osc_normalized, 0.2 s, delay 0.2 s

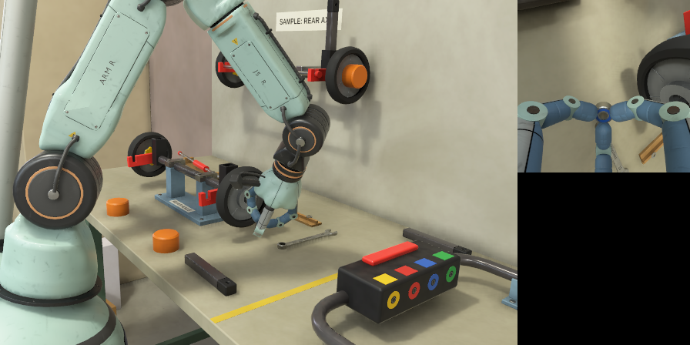R 340 -30 65, -1 49 -87, 76 57 32, 15, tips 0 -16 133, 14 8 133, -13 7 133. Base. Camera -215 -772 422, 57 78 -25, 81 -59 2

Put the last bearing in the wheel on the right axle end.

[0.020, 0.021, 0.035, 0.202, 0.174, -0.194, 0.99, 0.000, 0.000, 0.000, 0.000, 0.000, 0.000, 0.000, 0.000, 0.000, 0.000, 0.000, 0.000]
